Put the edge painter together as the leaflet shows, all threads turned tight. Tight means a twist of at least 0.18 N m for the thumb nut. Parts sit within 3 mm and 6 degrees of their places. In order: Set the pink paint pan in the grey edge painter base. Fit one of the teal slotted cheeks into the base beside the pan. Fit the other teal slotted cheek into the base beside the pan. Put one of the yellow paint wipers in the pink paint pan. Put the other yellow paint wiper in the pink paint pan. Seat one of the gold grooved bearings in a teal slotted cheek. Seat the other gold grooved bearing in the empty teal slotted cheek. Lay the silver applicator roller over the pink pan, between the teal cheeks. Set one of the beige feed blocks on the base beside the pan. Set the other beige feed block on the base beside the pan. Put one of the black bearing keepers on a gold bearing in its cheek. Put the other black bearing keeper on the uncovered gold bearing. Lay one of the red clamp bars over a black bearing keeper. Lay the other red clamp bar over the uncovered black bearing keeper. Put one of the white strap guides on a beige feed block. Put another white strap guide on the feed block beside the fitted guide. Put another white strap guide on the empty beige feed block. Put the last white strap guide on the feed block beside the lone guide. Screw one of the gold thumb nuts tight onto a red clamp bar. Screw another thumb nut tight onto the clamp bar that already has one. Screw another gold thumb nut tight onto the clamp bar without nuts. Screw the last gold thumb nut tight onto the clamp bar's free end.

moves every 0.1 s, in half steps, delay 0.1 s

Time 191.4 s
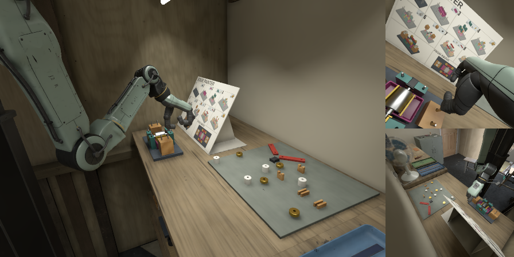C522 R484586459495600502593504537019t523529628i523583630m508552590r487549579e419565377

R581508419504498499500
R585510425504498499500
R589510432506498500500
R595510440506498500500
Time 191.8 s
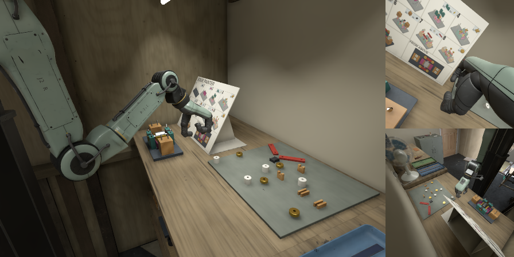C522 R502588443493600507592503539019t523529628i523583630m508552590r487549579e420566372

R601510447504498499500
R605508456504498499500
R608508465506498500500
R611510475506498500500
